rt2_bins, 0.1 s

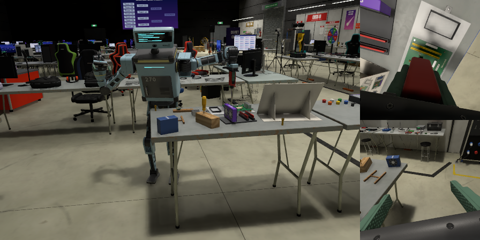R 319 -388 355, 78 50 -36, 59 -79 17, 110. L 243 639 269, 0 0 -100, -92 -40 0, 42. Base. Camera 2381 550 611, -94 -15 -30, -15 99 -2

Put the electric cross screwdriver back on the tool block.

0 128 128 128 128 128 128 0 144 119 129 128 128 131 180 128 128 128
